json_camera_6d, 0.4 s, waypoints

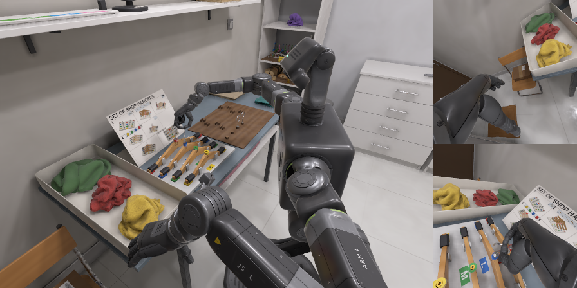R -167 -73 1184, 2 95 32, -98 8 -16, 0, tips 18 38 106, 19 51 108, 7 46 63, -10 43 56, -22 42 51. L -118 253 536, 0 82 57, 98 10 -15, 96, tips 15 12 123, 21 -106 124, 4 -106 125, -13 -107 122, -28 -104 102. Base. Camera 806, 0 -82 -57
{"right": {"position": [-0.167, -0.073, 1.184], "rotation": [0.172, 0.307, -0.936, -0.985, 0.077, -0.156], "gripper": 0.000, "thumb": [0.018, 0.038, 0.106], "index": [0.019, 0.051, 0.108], "middle": [0.007, 0.046, 0.063], "ring": [-0.010, 0.043, 0.056], "little": [-0.022, 0.042, 0.051]}, "left": {"position": [-0.118, 0.253, 0.536], "rotation": [0.178, -0.561, 0.809, 0.984, 0.098, -0.148], "gripper": 0.096, "thumb": [0.015, 0.012, 0.123], "index": [0.021, -0.106, 0.124], "middle": [0.004, -0.106, 0.125], "ring": [-0.013, -0.107, 0.122], "little": [-0.028, -0.104, 0.102]}, "base": [0.000, 0.000, 0.000]}

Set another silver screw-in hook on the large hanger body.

{"right": {"position": [-0.167, -0.067, 1.188], "rotation": [0.172, 0.307, -0.936, -0.985, 0.077, -0.156], "gripper": 0.000, "thumb": [0.018, 0.042, 0.104], "index": [0.020, 0.048, 0.106], "middle": [0.007, 0.045, 0.064], "ring": [-0.010, 0.042, 0.056], "little": [-0.022, 0.042, 0.051]}, "left": {"position": [-0.118, 0.253, 0.536], "rotation": [0.178, -0.559, 0.810, 0.984, 0.099, -0.148], "gripper": 0.096, "thumb": [0.015, 0.012, 0.123], "index": [0.021, -0.106, 0.124], "middle": [0.004, -0.106, 0.125], "ring": [-0.013, -0.107, 0.122], "little": [-0.028, -0.104, 0.102]}, "base": [0.000, 0.001, 0.000]}
